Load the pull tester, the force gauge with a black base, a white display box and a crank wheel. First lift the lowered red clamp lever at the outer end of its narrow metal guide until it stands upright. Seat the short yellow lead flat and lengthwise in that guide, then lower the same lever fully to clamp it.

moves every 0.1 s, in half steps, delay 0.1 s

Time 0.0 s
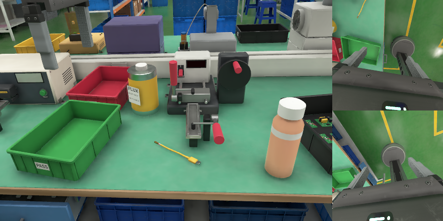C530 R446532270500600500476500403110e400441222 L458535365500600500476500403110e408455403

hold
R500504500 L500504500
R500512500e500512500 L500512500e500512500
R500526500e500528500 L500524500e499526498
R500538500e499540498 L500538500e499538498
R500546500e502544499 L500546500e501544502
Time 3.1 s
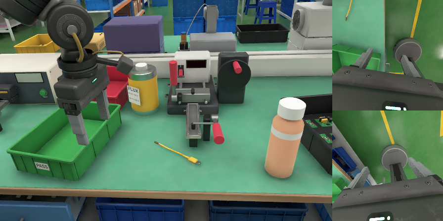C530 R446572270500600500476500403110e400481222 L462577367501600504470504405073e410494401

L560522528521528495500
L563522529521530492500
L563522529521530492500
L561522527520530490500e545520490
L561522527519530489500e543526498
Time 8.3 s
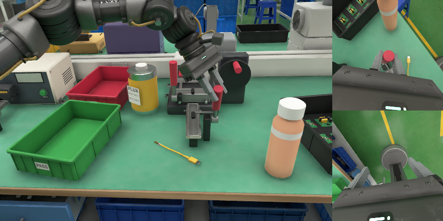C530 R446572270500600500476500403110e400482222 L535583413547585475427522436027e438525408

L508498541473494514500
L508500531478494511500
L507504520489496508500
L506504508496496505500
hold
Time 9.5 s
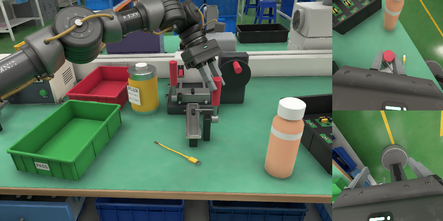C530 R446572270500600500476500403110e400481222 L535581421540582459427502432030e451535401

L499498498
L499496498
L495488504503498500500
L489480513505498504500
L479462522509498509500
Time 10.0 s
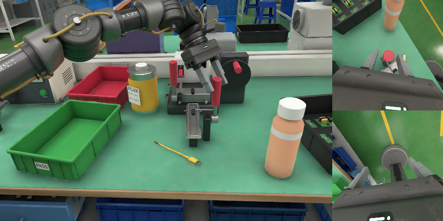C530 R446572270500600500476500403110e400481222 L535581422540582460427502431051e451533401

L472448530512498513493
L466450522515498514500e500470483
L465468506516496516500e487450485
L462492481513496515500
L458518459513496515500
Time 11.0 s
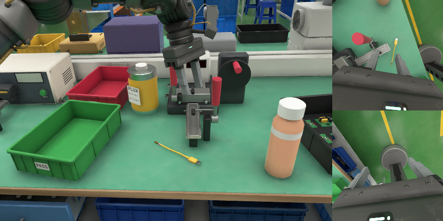C530 R446572270500600500476500403110e400481222 L514582409516598487431502427044e439510397

L487588448518496522500
L504598460515496521500
L516598474514496519500
L520592483514496517500
L518582487512496513500
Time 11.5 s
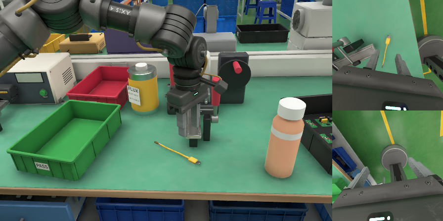C530 R446572270500600500476500403110e400481222 L513604399500600501434501425044e450517389

L513558491507498510500
L508534494505498506500
L503514498
hold
hold
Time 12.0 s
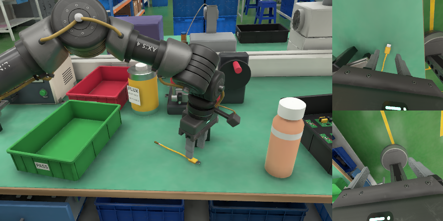C530 R446572270500600500476500403110e400481222 L516618397491599508436500423044e461526381

hold
hold
L500506500500500500489
L500516500
L500528500
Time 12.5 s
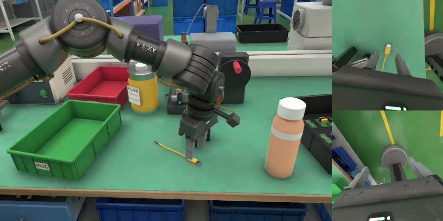C530 R446572270500600500476500403110e400481222 L516619397491599508436500423044e461527381

L500536500500502500500
L500532500
L500522500
L500510500
hold
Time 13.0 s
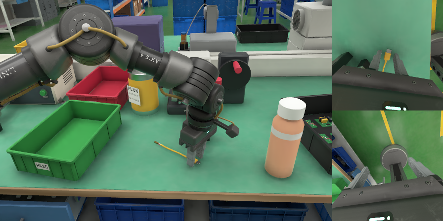C530 R446572270500600500476500403110e400481222 L516626397491599508435500424033e462531382

hold
L500500500500500500466
hold
hold
hold
hold
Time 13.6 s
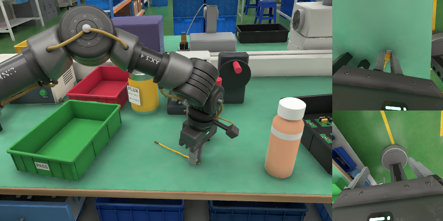C530 R446572270500600500476500403110e400481222 L516626397491599508435500424016e462532382

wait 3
L500488497500504500500
L499472496500510500500
L499448491500518500500
L499430491500526500500
L498430504501534502500
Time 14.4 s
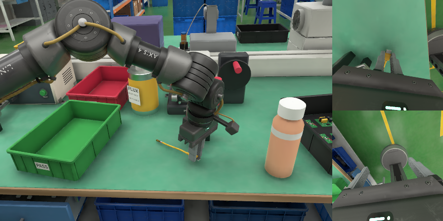C530 R446572270500600500476500403110e400481222 L516621396492599509430500429016e461527381

L498444524501538502500
L502466543500538500500
L501486556500538500500
L501496556500538500500
L502500548500538500500
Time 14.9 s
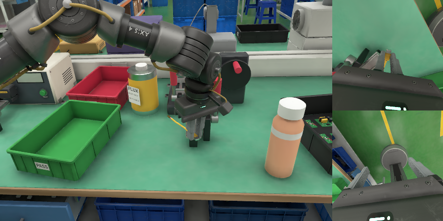C530 R446572270500600500476500403110e400481222 L516608403495599511410500456016e457520380

L501500536500538500500
L501502529502540499500
L500504524502540499500
L501504522500536500500
L502502516500528500500
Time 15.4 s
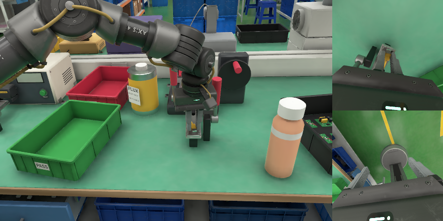C530 R446572270500600500476500403110e400481222 L517609413499599513400500492016e456520383

L501502512500520500500
L499500506500512500500
L500500503
hold
hold
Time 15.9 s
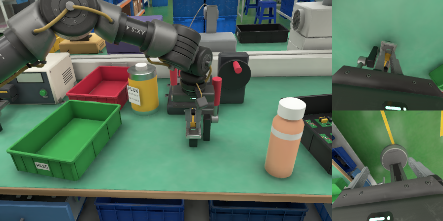C530 R446572270500600500476500403110e400481222 L517609416501599512400500508016e455520385

L500504500
L500510500
L500514503
L500512503
hold
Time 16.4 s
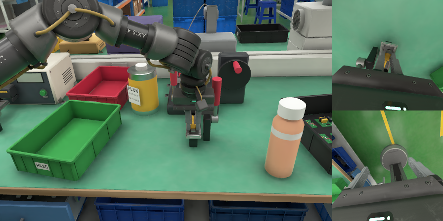C530 R446572270500600500476500403110e400481222 L517612417501599512400500508016e456521385

L500502500499500498511
hold
hold
hold
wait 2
L495490494498496501500
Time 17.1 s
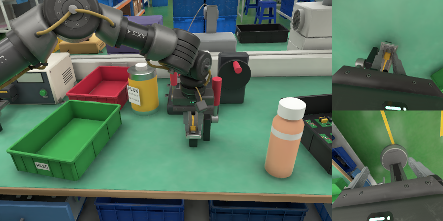C530 R446572270500600500476500403110e400481222 L517612417501599512400501508027e455521386

L493478487493492500523
L492458481487484499500
L489444485482478498500
L494436502476474498500
L501434519473472497500
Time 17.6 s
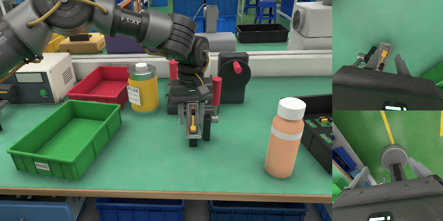C530 R446572270500600500476500403110e400481222 L515603414501600501400501495049e452517387

L506434533475470496500
L511436539476470495500
L518440539475470493500
L527446537476470490500
L536456536476470490500e522570521
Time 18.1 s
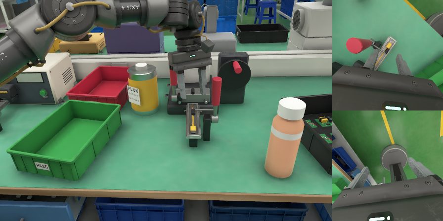C530 R446572270500600500476500403110e400481222 L519584424511597477407502464050e452525393

L544468530477472489500e522586524
L546482516479470488500e512570523
L546494499478470486500e496538522
L547502476478470484500e481488521
L543512464481472484500e471466518
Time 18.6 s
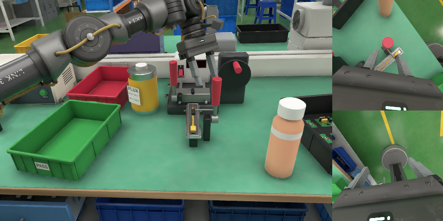C530 R446572270500600500476500403110e400481222 L531580426530588464420502440050e453537399

L531510465488480487500e474470516
L522508476491486491500
L510504490496492495500
L503502498
hold
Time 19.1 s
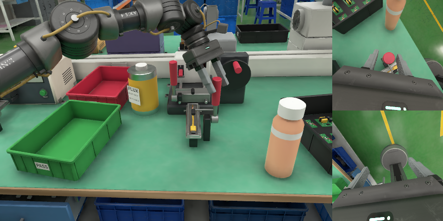C530 R446572270500600500476500403110e400482222 L536582421540583462428503431050e449532401

L499498498500500500460
L499498498500500500460
L500500500500502500460
L500500500500502500460
L500500500500500500500
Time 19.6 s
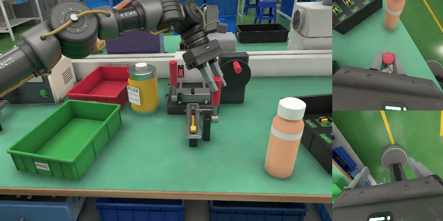C530 R446572270500600500476500403110e400482222 L536582421540583461427503431027e449532402

hold
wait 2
L501502492505500496500
L501502484511500495500
L499506471520500490500
L499510461528502485500
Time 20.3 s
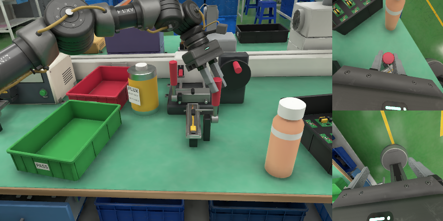C530 R446572270500600500476500403110e400482222 L536582419541584465428507431027e447529402

L497514455531506485500
L496518456531508485500
L496522456531508485500
L495524459532508487500
L495528462532510487500
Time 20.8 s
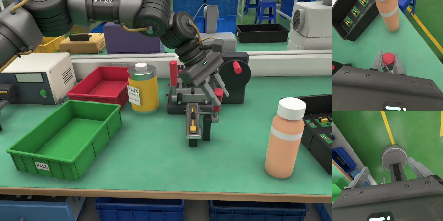C530 R446572270500600500476500403110e400482222 L536586408553584488429537440027e435520408

L496532464532512487500
L494536467532512489500
L493538470532512489500
L494540475532514489500
L494540477531514492500
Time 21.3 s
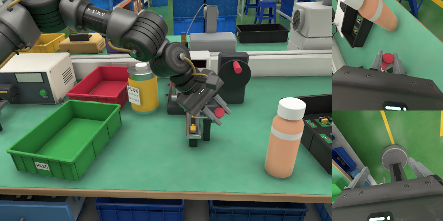C530 R446572270500600500476500403110e400482222 L536594399563577508431561462027e435517406

L494536485528512495500
L492534489524512495500
L491534491524510495500
L492532496524508495500
L492516499519506496500
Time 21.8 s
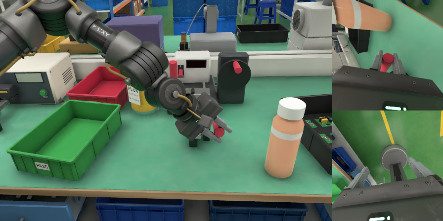C530 R447572270500600500476500403110e400482222 L536605395569569520432572487027e441519401

L493500500513504498500
L491502501
hold
hold
hold
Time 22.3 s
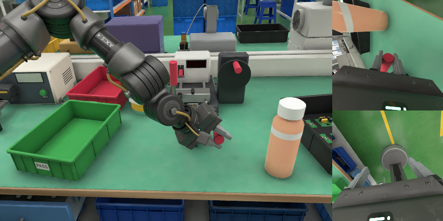C530 R446572270500600500476500403110e400482222 L536608394571566525433574496027e444519399

L496500501
L500500500500500500525
hold
hold
hold
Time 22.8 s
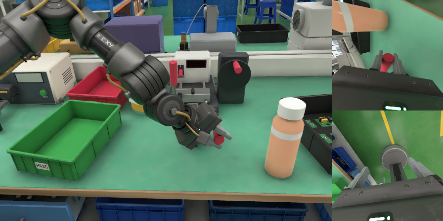C530 R446572270500600500476500403110e400482222 L536608395571566526433574496040e445520398

hold
L500498500
L499498498500500500518
L489490495
L479478491
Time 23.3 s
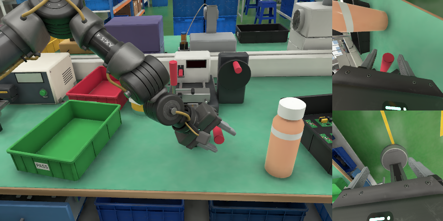C530 R446572270500600500476500403110e400482222 L536608394571566525433574496065e445520398

L460458482
L446440473
L448428461
L458428456e468458493
L473444463e478472494
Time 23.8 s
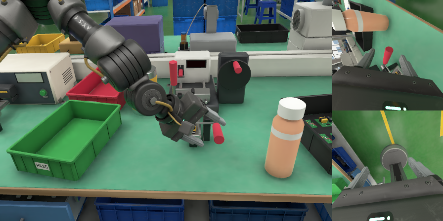C530 R446572270500600500476500403110e400482222 L525596389571565525433574496070e436510399

L485466476
L495484489500500500500
hold
hold
hold
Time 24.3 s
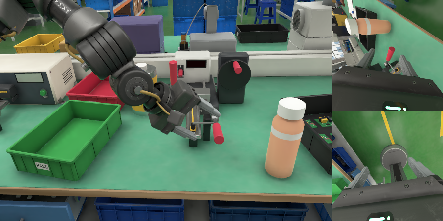C530 R446572270500600500476500403110e400481222 L522587383571565525433574496070e433505398

hold
hold
hold
hold
hold
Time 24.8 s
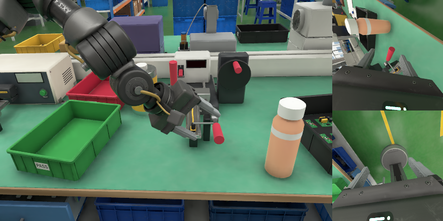C530 R446572270500600500476500403110e400481222 L522587383571565525433574496070e433505398

hold
hold
hold
hold
hold
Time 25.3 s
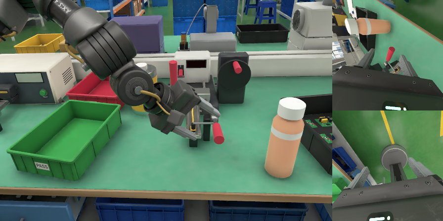C530 R446572270500600500476500403110e400481222 L522587383571565525433574496070e433505398

done
